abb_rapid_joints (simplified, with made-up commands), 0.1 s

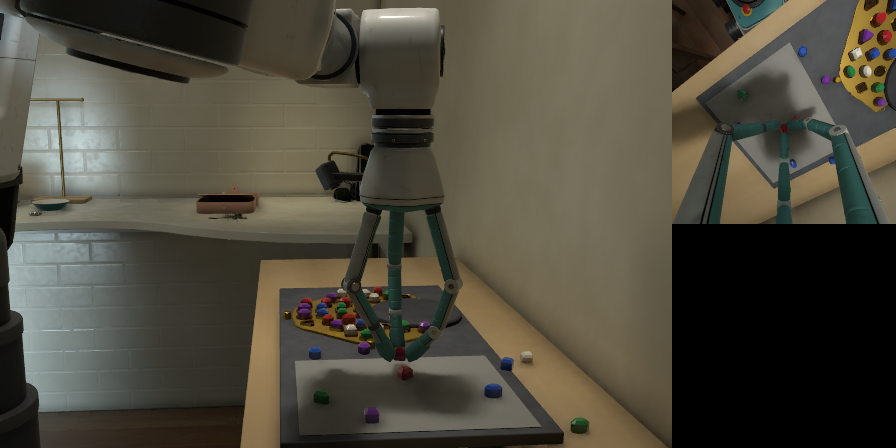R joints 79 35 -91 120 76 -88 50, 490 -58 54, 0 0 -100, 82 58 0, 11, tips 0 -12 199, 10 6 200, -11 6 200. Torso joints 336. Base. Camera 468 -741 301, -6 98 -17, 100 6 0
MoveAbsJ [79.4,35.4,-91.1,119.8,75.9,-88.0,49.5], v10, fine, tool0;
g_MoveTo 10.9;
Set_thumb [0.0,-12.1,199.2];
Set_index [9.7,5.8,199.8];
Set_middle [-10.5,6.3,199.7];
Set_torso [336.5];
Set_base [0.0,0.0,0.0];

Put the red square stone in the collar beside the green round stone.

MoveAbsJ [80.4,26.3,-91.4,115.4,76.8,-88.7,46.5], v400, fine, tool0;
g_MoveTo 0.0;
Set_thumb [0.0,-8.4,198.6];
Set_index [5.1,2.9,198.1];
Set_middle [-5.9,3.4,198.1];
Set_base [0.1,0.0,0.0];
